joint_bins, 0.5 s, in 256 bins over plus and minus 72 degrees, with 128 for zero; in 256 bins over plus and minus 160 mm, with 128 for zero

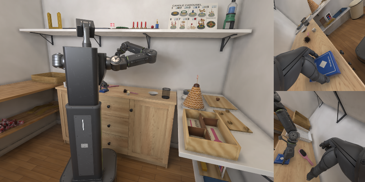R joints 136 77 -108 130 -83 56 -156, 437 -205 333, 20 15 -97, 80 54 25, 81, tips 13 -10 103, 18 89 104, 3 90 105, -11 90 102, -24 88 86. L joints 79 16 -104 79 114 -46 -55, 476 -61 -1, 1 0 -100, 23 97 0, 43, tips 13 -2 105, 13 -79 106, 5 -37 53, -8 -35 47, -18 -35 43. Torso joints 693. Base. Camera -1032 -262 422, 96 -11 -27, -10 -99 4

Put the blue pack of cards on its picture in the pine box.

128 128 128 128 127 128 128 255 128 128 128 128 128 128 128 128 128 128 128 128 128 128 128 137 132 129 137 130 126 135 88 128 128 128 128 128 128 128 128 128 128 128 128 128 128 128 130 128 128 128
